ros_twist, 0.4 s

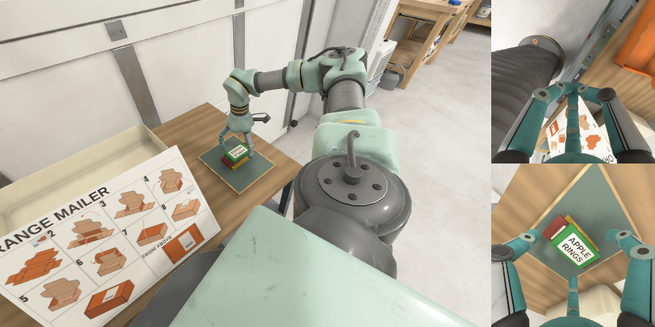R 404 -545 928, 0 0 -100, -9 100 0, 110, tips 0 -63 146, 54 31 146, -55 31 147. L 299 318 1104, 0 0 -100, 64 77 0, 0, tips 0 7 146, 7 -4 147, -6 -4 147. Base. Head -57 49. Camera 68 -66 1493, 36 -55 -75, -84 -55 0

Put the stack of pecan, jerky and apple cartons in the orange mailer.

right_twist: {linear: {x: -0.002, y: 0.007, z: 0.006}, angular: {x: 0.00, y: 0.00, z: 0.65}}
right_gripper: {position: 0.110}
right_thumb: {thumb_x: 0.000, thumb_y: 0.000, thumb_z: 0.000}
right_index: {index_x: 0.000, index_y: 0.000, index_z: 0.000}
right_middle: {middle_x: 0.000, middle_y: 0.000, middle_z: 0.000}
left_twist: {linear: {x: 0.000, y: 0.000, z: 0.000}, angular: {x: 0.00, y: 0.00, z: 0.00}}
left_gripper: {position: 0.000}
left_thumb: {thumb_x: 0.000, thumb_y: 0.000, thumb_z: 0.000}
left_index: {index_x: 0.000, index_y: 0.000, index_z: 0.000}
left_middle: {middle_x: 0.000, middle_y: 0.000, middle_z: 0.000}
cmd_vel: {linear: {x: 0.000, y: 0.000}, angular: {z: 0.000}}
head: {pan: 0.00, tilt: 0.00}
